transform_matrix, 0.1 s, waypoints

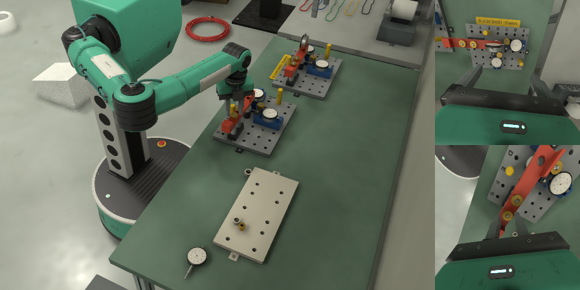R 503 -58 138, 0 0 -100, 70 72 0, 32. L 551 502 273, 0 0 -100, 0 100 0, 110. Base. Camera 1019 -975 1028, -38 60 -71, 85 53 0
right matrix: -0.718 0.696 0.000 0.503 0.696 0.718 0.002 -0.058 0.001 0.001 -1.000 0.138; gripper: 0.032
left matrix: -1.000 -0.001 -0.001 0.551 -0.001 1.000 0.000 0.502 0.001 0.000 -1.000 0.273; gripper: 0.110
base: 0.000 0.000 0.000

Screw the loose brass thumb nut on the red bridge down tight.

right matrix: -0.996 0.092 -0.002 0.503 0.092 0.996 0.001 -0.058 0.002 0.001 -1.000 0.137
left matrix: -1.000 -0.001 -0.001 0.551 -0.001 1.000 0.001 0.502 0.001 0.001 -1.000 0.272
base: 0.001 0.000 -0.001
